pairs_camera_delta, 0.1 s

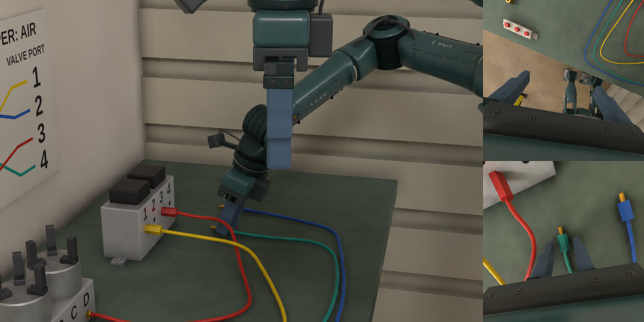R -25 116 1438, -31 85 43, 40 -29 87, 32. L 37 -25 734, 0 95 32, 7 -32 94, 110. Base. Camera 596, -1 -95 -32

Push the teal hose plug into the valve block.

R: position x=-2 y=+4 z=+2 rotation rx=+0.0 ry=-0.1 rz=+0.1 | L: position x=+0 y=+0 z=+0
